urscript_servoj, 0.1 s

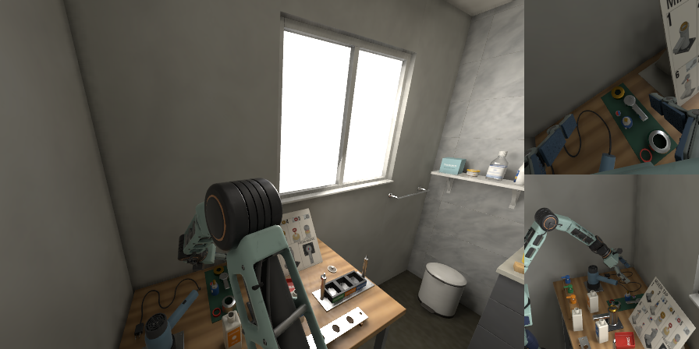R joints -10 31 8 104 105 -25 99, 678 86 182, 65 -18 -74, -31 -95 -4, 138. Torso joints 402. Base. Camera 7 101 728, 90 -35 -26, -36 -93 0
servoj([-0.1770, 0.5355, 0.1377, 1.8128, 1.8388, -0.4430, 1.7335])
rq_move(0)
set_torso([0.402])
set_base([0.000, 0.000, 0.0000])

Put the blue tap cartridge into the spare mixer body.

servoj([-0.1670, 0.6343, 0.2144, 1.7482, 1.8632, -0.6183, 1.8465])
